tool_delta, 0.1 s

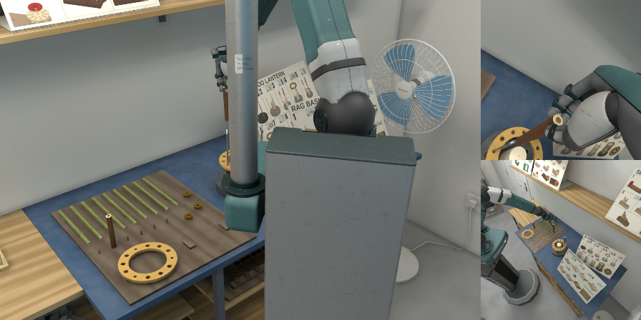R -53 532 1417, 0 100 0, -40 0 92, 7, tips 15 35 124, 24 57 125, 6 56 125. Base. Camera 1764, -1 48 88, 100 2 0

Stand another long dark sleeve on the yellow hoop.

R500501506500500500493t501506498i498496499m500497499
